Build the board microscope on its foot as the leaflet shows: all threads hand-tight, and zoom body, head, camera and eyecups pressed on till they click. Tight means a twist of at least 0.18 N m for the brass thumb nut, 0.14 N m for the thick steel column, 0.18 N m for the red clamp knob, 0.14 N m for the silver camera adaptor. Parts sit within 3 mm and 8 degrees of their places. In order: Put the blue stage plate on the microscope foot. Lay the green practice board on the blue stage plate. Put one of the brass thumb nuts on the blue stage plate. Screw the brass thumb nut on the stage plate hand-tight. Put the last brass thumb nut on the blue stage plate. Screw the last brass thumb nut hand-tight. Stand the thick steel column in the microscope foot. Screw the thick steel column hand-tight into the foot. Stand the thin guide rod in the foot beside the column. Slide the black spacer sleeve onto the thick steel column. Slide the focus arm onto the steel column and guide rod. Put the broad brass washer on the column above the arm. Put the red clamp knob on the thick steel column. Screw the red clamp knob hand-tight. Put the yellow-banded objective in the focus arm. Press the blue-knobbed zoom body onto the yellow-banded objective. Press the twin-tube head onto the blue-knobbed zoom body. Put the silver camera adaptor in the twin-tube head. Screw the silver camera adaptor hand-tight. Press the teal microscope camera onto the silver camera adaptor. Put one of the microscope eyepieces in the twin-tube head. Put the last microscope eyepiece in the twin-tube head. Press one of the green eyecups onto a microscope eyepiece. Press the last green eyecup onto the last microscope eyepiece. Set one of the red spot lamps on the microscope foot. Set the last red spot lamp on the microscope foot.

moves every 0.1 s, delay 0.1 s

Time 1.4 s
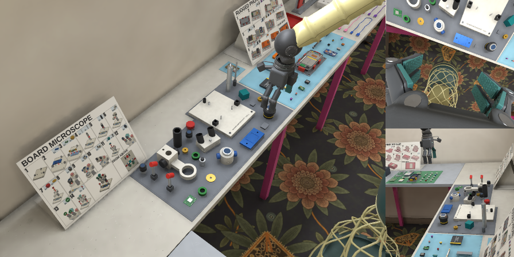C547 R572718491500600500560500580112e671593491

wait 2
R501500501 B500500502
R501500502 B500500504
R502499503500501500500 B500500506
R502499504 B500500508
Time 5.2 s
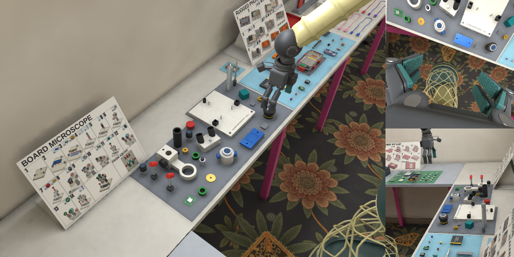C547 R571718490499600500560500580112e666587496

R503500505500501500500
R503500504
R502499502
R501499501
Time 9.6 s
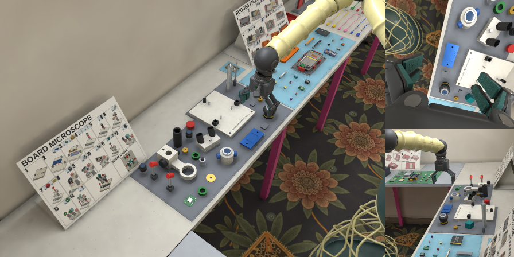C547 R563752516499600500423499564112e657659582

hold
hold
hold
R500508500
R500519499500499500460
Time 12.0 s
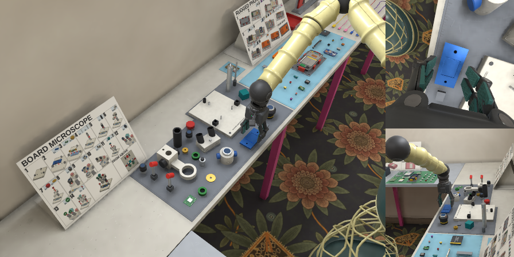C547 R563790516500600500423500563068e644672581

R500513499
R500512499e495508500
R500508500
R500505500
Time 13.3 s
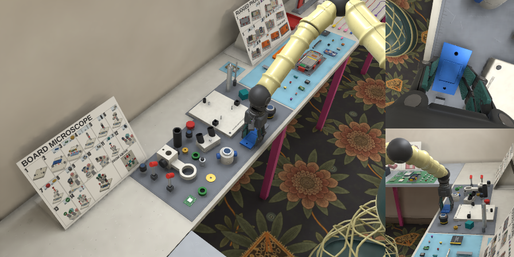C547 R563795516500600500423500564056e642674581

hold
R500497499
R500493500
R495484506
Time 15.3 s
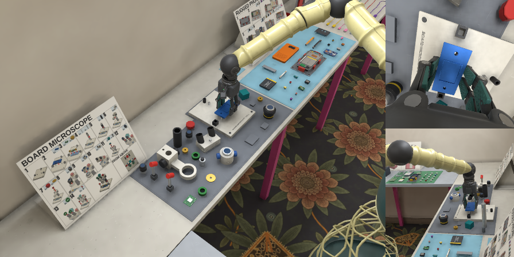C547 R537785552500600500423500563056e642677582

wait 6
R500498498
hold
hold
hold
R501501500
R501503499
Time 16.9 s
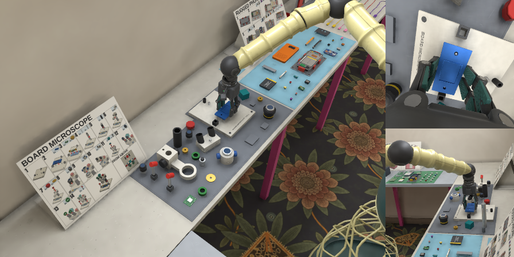C547 R537787552500600500423500564056e641677582

R500499499
hold
hold
hold
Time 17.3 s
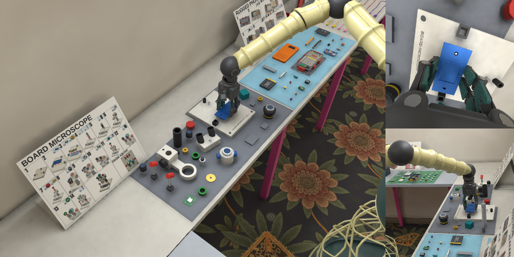C547 R537787552500600500423500564056e641677581

R500498499
hold
R500499499
R500501499
R500504499
R500506499
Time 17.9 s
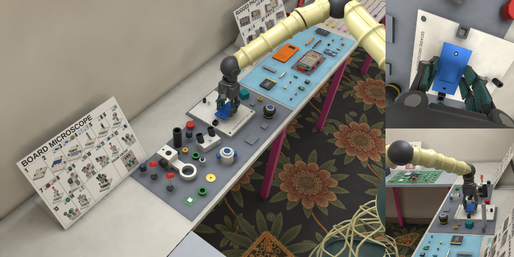C547 R537787552500600500423500564056e641677581

R500508499
R500506499
R500504499
R500504499
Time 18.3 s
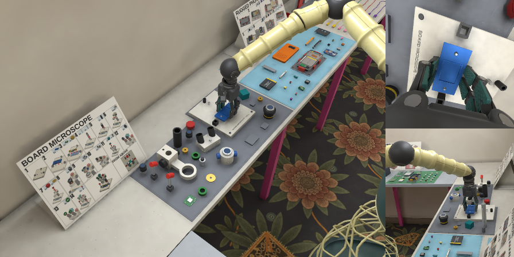C547 R537790552500600500423500563056e640678581

R500505499
R500504499
hold
hold
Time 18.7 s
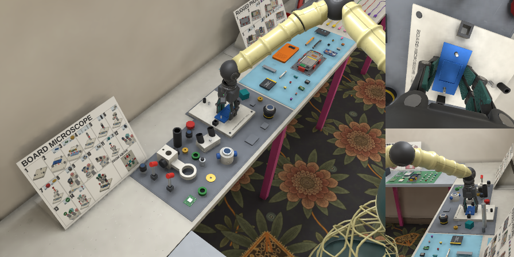C547 R537792552500600500423500563056e639678581

R500499499500500500514
R500499499500500500508
hold
hold
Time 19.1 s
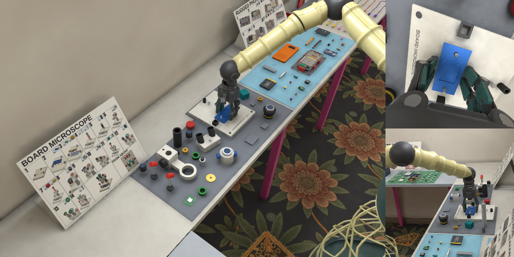C547 R537792551500600500423500563065e639678581

hold
R501495500
R500488499
R497480490e500493498
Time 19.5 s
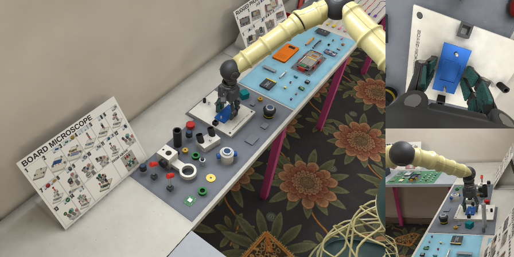C547 R537790552500600500423500563064e640677581

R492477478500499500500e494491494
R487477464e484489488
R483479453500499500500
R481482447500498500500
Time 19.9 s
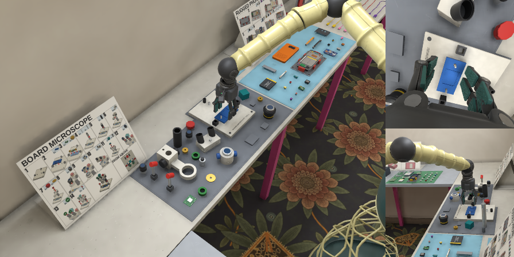C547 R532780538500600500422500563064e634672576

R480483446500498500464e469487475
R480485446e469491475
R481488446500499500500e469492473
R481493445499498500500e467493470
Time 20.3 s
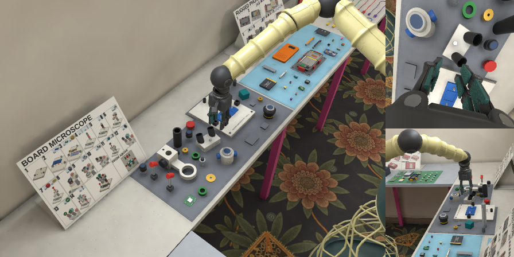C547 R523774514500600501421499561028e620667565

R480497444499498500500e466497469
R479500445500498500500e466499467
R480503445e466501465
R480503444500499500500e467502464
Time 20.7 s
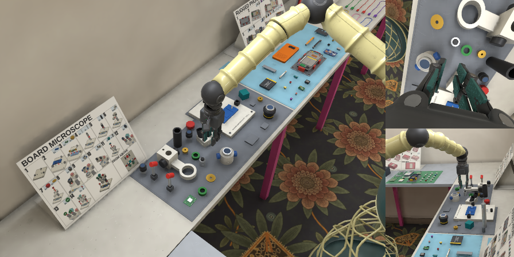C547 R515774490501600501419500559028e605666550

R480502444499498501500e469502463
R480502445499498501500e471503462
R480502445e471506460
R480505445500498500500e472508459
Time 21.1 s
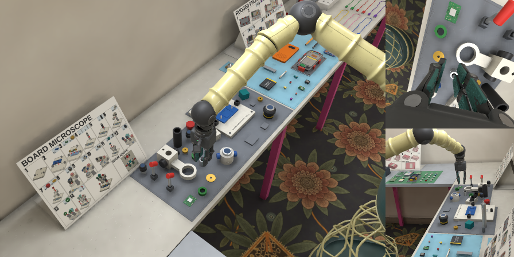C547 R506775466500600500418500557028e592668533

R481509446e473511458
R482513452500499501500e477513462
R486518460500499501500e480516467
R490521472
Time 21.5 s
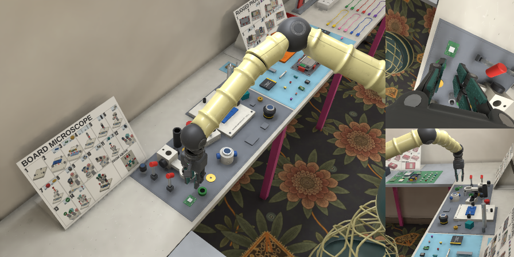C547 R498780445501600501417500555028e581674515

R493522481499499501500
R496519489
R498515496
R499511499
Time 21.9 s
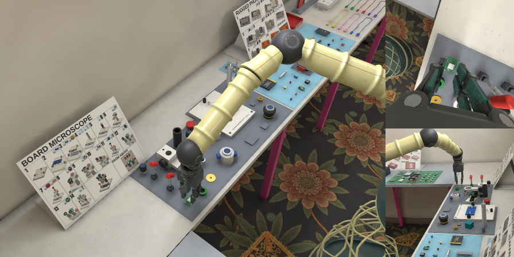C547 R496789439500600500416500554028e578679510

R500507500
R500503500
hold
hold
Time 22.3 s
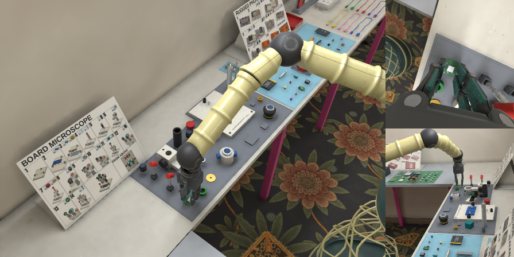C547 R496791439500600500416500554028e577680510

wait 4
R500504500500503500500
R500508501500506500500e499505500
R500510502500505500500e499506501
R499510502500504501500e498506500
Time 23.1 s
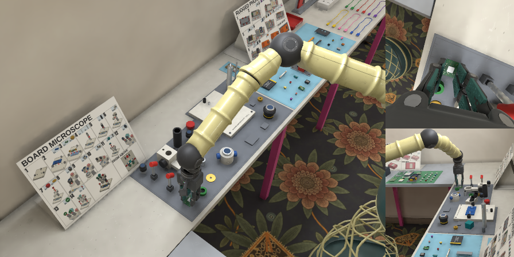C547 R496793439500600500419500559028e577682510

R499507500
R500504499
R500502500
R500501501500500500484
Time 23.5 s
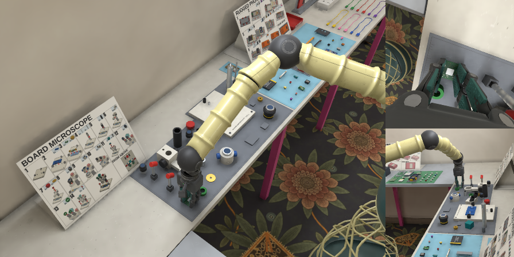C547 R495796440499600500421499561028e576683509

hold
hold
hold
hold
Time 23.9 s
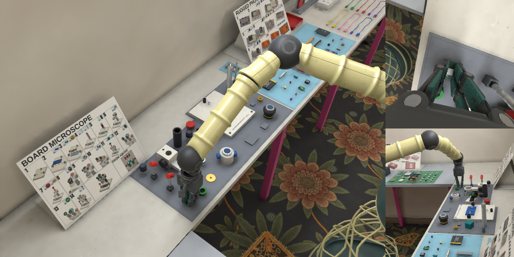C547 R495796440499600500421500561016e576683509

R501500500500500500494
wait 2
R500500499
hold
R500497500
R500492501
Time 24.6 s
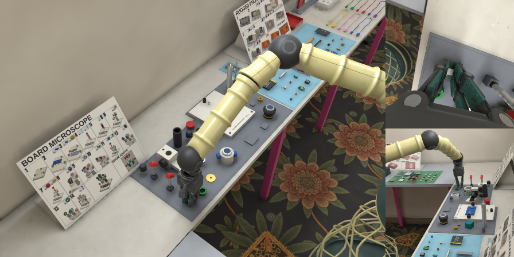C547 R495796440499600500421500561016e577682509

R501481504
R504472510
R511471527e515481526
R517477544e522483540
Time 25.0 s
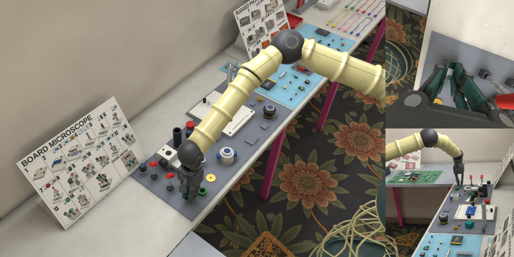C547 R497787443499600500421499561016e581675515

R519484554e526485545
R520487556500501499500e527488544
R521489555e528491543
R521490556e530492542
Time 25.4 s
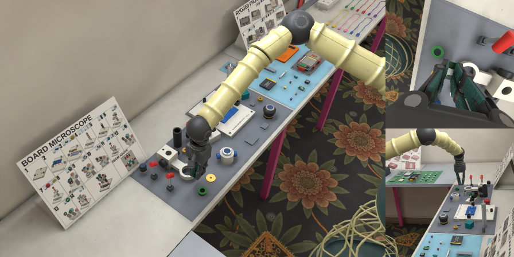C547 R505780466499600500421499561016e593669535

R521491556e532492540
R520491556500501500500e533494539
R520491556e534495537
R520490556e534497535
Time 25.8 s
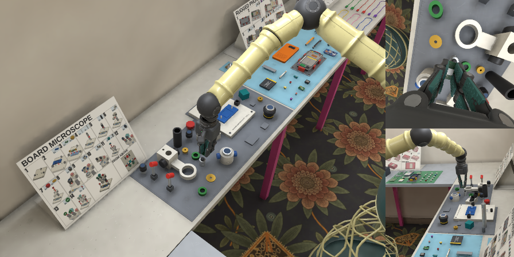C547 R514776490498600499422499562016e607666552

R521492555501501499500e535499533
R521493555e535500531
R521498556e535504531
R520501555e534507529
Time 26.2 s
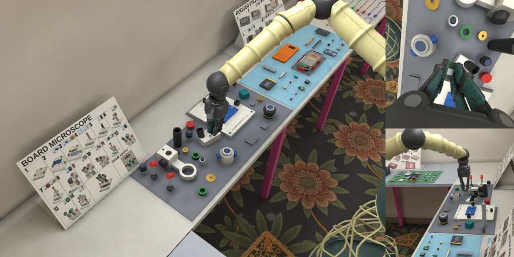C547 R523773515499600500422499563016e623667567

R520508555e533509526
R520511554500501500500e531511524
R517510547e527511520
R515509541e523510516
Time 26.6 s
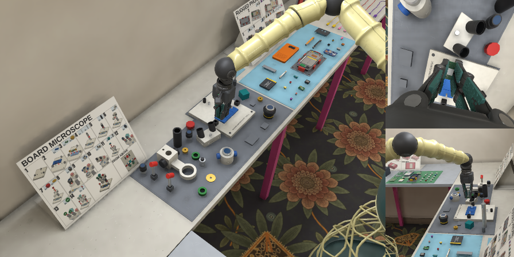C547 R532776538499600499423500563016e637671578

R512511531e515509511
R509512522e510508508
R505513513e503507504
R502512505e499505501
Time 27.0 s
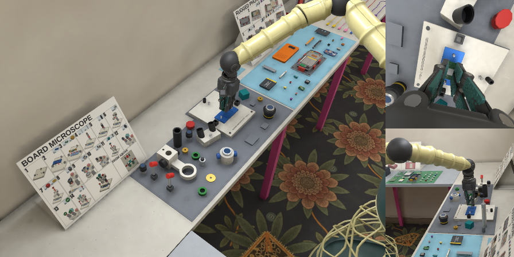C547 R536782551499600499423500563016e642675582

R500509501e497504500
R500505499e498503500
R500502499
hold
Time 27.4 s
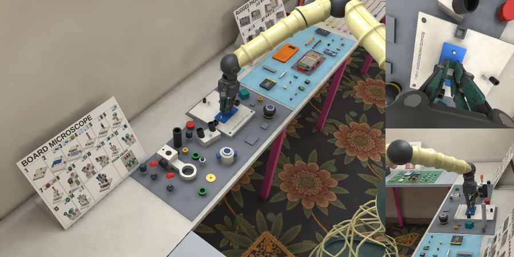C547 R537785552499600500423500563016e642676582

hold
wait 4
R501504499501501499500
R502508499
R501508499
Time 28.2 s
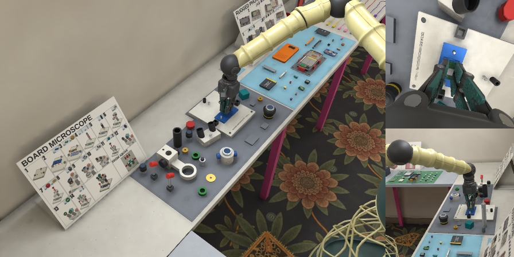C547 R537786552500600500423500564016e641676581

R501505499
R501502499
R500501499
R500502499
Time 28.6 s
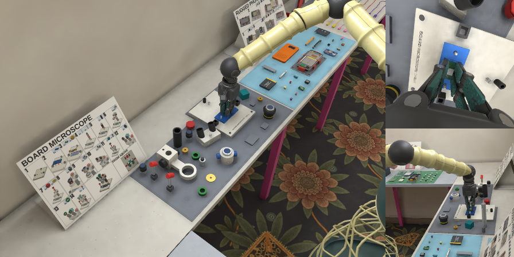C547 R537789552500600500423500564016e640677581

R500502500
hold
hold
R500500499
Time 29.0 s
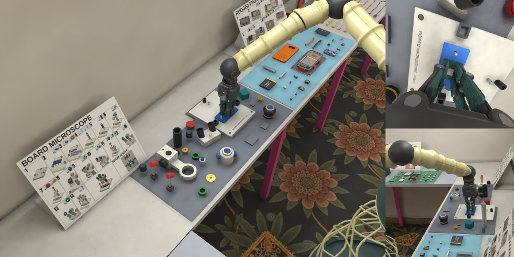C547 R537789552500600500423500564016e640677581

hold
R500500499500500500515
R500500499500500500508
hold
hold
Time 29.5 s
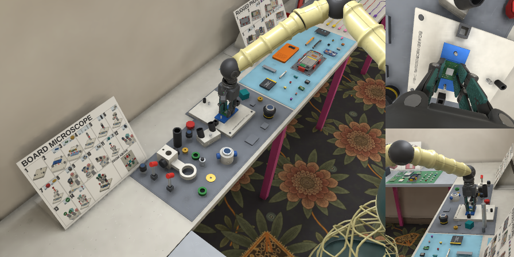C547 R537789552500600500423500564024e640677581

R500499500
R500496500
R499490498500501500500
R493481491500506500500e497493496
